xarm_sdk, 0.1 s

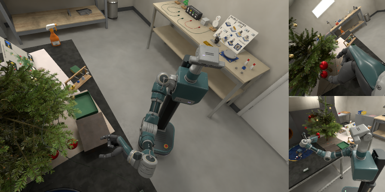R 586 -390 399, 29 -92 -26, -95 -30 0, 44, tips 15 6 125, 15 87 126, 6 44 74, -10 41 66, -22 39 59. Base. Camera 806 -261 1137, -61 0 -80, -19 97 15
arm.set_servo_cartesian([585.7, -390.2, 399.5, -179.7, -74.8, -73.0])
arm.set_gripper_position(392)
arm.move_thumb(15.1, 6.2, 124.8)
arm.move_index(15.1, 87.2, 125.7)
arm.move_middle(6.1, 43.8, 73.8)
arm.move_ring(-9.7, 40.7, 66.3)
arm.move_little(-21.5, 39.4, 59.4)
base.move(0.0, 0.0, 0.0)

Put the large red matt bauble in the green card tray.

arm.set_servo_cartesian([585.8, -398.4, 397.6, -179.7, -74.8, -72.9])
arm.set_gripper_position(390)
arm.move_thumb(15.1, 6.1, 124.8)
arm.move_index(15.2, 87.3, 125.7)
arm.move_middle(6.1, 43.8, 73.7)
arm.move_ring(-9.7, 40.8, 66.3)
arm.move_little(-21.3, 39.4, 59.3)
base.move(0.0, -0.1, 0.0)
